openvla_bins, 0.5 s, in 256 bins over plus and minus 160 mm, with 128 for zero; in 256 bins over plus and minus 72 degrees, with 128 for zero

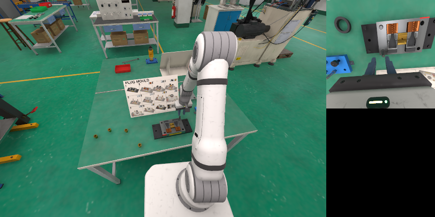R 135 35 867, 0 64 77, -98 16 -13, 27. Base. Camera 1601, 0 -65 -76

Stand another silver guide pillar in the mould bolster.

200 87 150 128 128 128 64 128 128 128
